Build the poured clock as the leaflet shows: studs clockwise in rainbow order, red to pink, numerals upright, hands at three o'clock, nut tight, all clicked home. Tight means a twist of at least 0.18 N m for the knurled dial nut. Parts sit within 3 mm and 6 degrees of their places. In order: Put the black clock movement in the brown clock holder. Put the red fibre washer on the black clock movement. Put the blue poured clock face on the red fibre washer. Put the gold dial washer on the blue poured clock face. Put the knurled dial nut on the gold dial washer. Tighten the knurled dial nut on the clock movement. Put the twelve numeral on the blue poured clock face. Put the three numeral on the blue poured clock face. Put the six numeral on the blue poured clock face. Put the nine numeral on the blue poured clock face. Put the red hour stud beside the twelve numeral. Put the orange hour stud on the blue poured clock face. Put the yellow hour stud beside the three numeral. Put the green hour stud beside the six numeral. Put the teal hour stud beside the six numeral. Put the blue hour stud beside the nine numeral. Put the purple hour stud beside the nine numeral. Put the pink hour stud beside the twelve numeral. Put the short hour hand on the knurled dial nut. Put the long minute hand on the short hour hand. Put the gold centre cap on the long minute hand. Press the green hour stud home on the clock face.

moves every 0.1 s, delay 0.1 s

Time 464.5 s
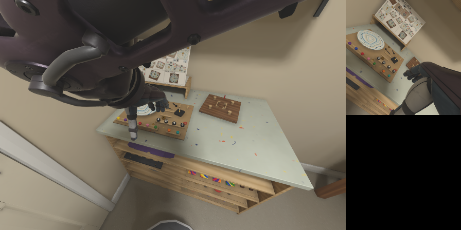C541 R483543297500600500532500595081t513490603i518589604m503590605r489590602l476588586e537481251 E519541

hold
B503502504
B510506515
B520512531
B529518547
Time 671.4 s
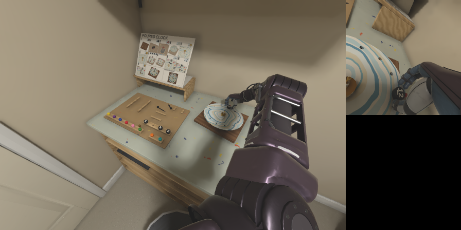C544 R590614393497600508467492594032t512518604i520562605m505562606r491535551l482534546e573541317 E466544

R499495498t501494501r500499504l500500502
R498490497i500499500m500499500l500500502
R485486492500497500500t500501500m500499500
R470484485500493500500t500504500r500500501l500500501
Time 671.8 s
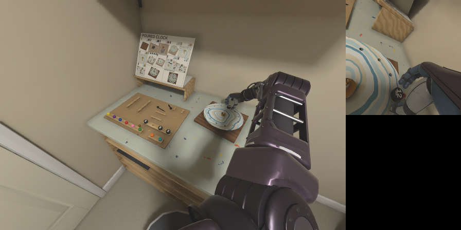C544 R588611392497600507466492594037t513512605i520561605m505562605r491534555l482533549e573536316 E466544

R456487479500490500500t500505500l500500501
R449493475500489500500
R446498474499489500500
R445499473499489500500
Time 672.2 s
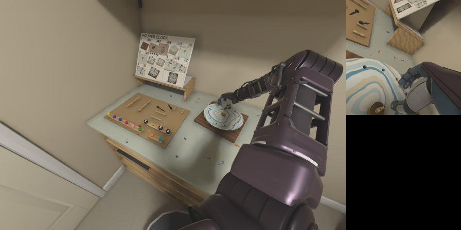C544 R570608383496600507453492588032t513517605i520561605m505561605r491534555l482533550e574523311 E466544

R445499474499488500500
R445499474500488500500
R445499474500488501500
R445500474500489501500
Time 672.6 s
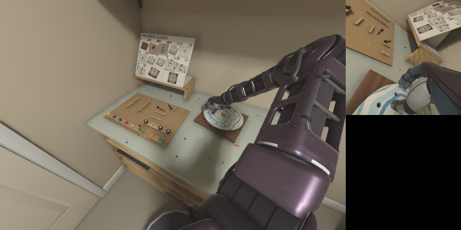C544 R546607372495600506439492578031t513517605i520561605m505561605r491534555l482533550e575518308 E466544

R445500474499489500500
R445500474499488500500
R445499474500488500500
R446500475500489501500
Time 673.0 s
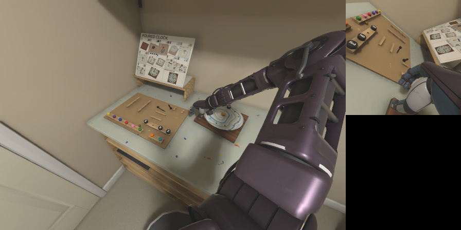C544 R527607363495600505428493569031t513517605i520561605m505561605r491534555l482533550e573517308 E466544

R446500474500489501500
R447501475500488501500
R447502475500488500500
R448505476500489500500
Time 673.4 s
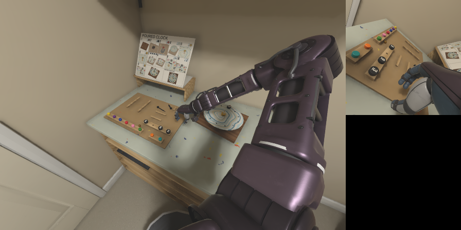C544 R505608353494600505418493557031t513517605i520561605m505561605r491534555l482533550e568520314 E466544

R459509481500491501500
R472512487499494501500
R486509493499497501500
hold
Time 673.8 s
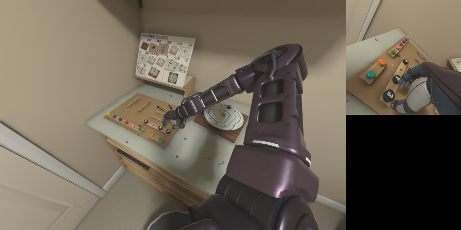C544 R493612347494600503413493549031t513517605i520561605m505561605r491534555l482533550e563525319 E466544

hold
hold
R500502499501503500500
R499504499501506500500
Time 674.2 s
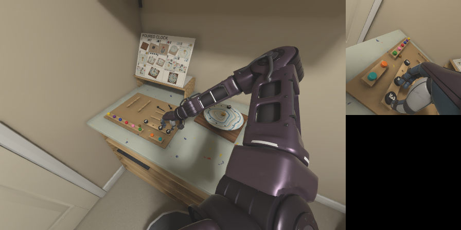C544 R493612347493600504414492550031t513517605i520561605m505561605r491534555l482533550e564526319 E466544

R499506499500509500500
R499507499500510500500
R500510499501509500500
R500513499501506500500
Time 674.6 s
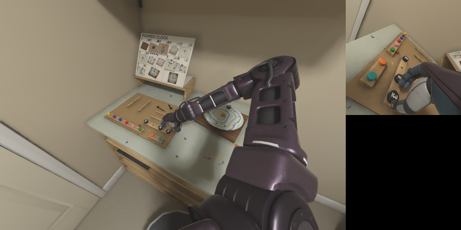C544 R493615347494600505421492560031t513517605i520561605m505561605r491534555l482533550e566533320 E466544

R500513499500503500500
R499511500
R499507499
hold
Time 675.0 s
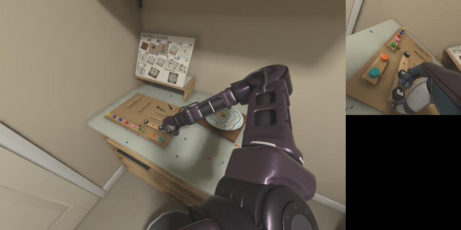C544 R493620347494600505422493563031t513517605i520561605m505561605r491534555l482533550e566537321 E466544

hold
Rt500506500i500495500m500495500
hold
Rt500506500i500495500m500494500
Rt500506500i500494500m500494500
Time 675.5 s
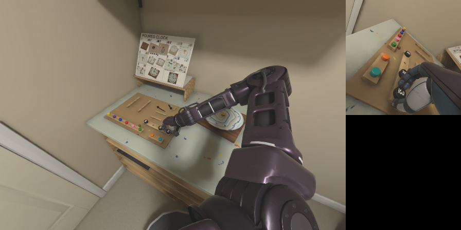C544 R493620347494600505422492563023t513521605i520557605m505557606r491534555l482533550e566537321 E466544

Ri500495500m500494500
Rt500501499i500494499m500499499
Rt500509497i499497499m500497498
Rt501516495i499495498m500494497r500500498l501500498
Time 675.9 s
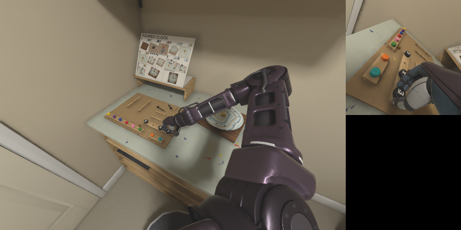C544 R493620347494600505422492563020t513522605i521553606m505555606r491534555l482533550e566537321 E466544

Rt501519494i498494498m500492497
Rt501515496i499494498m500493498r500500497
Rl501500498
Rm499493497r500500498
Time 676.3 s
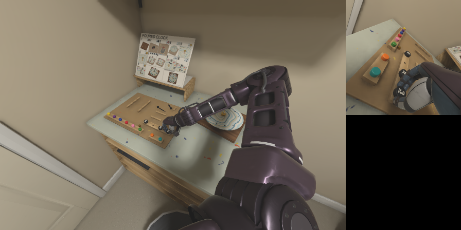C544 R493620347494600505422492563018t513524604i520554605m506555606r491534553l482533548e566537321 E466544

Rt501515496m499492497r500500498l500500498
Rr500500498l500500498
R499499500t502520493i498491497m500490496r500500498
R499497500t502522493i498490497r500500498l500501498
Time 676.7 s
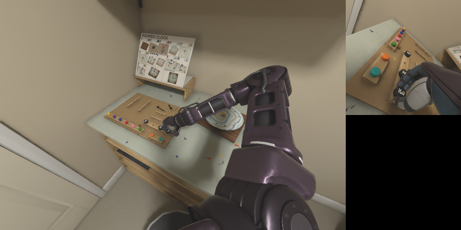C544 R493620347494600505422492563018t513524605i520554605m505554605r492534551l482533545e566537321 E466544

R500496500t502522492m500489495r500501498
R500494499t502523492i499489497r500501498
R499491499i499489496l500501499
R499488499t502523491m499488495r500501499
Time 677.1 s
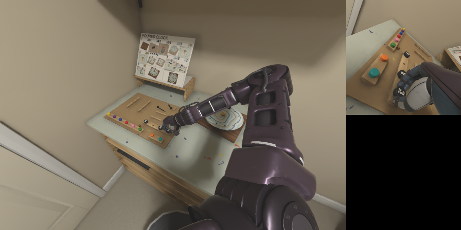C544 R493618347494600505422492563017t513524605i520553605m505554605r492534548l482534544e566535320 E466544

R506482500500501500500t502524491i498489496r500501499l500501499
R518477502
R533477504500502500500t502525490r500501499
R545483505500503500500t502526490i498488496
